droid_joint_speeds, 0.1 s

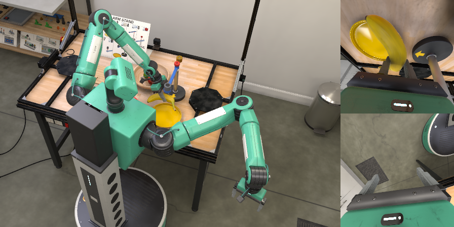R joints 105 32 74 115 75 92 30, 80 -684 185, 0 0 -100, 0 100 0, 110. L joints 131 16 -141 120 -52 16 163, 484 2 85, 7 -46 -88, 99 16 0, 38. Torso joints 479. Base. Camera -740 -764 1584, 57 34 -75, 55 -84 4

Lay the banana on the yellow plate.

[0.00, -0.03, -0.04, 0.03, -0.02, 0.01, -0.01, 0.00, 0.03, -0.52, -0.24, 0.01, 0.59, -0.53, -0.19, 0.69, -0.004, 0.000, 0.000, 0.00]
